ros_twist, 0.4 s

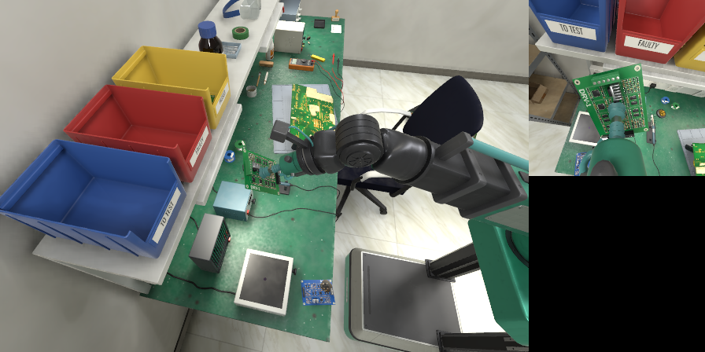R 759 58 525, 80 6 -60, 28 -92 29, 0. Camera 693 328 927, 13 -55 -83, -98 -20 -1

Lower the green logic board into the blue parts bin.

twist: {linear: {x: 0.108, y: 0.140, z: 0.156}, angular: {x: 0.50, y: 0.06, z: -0.20}}
gripper: {position: 0.000}
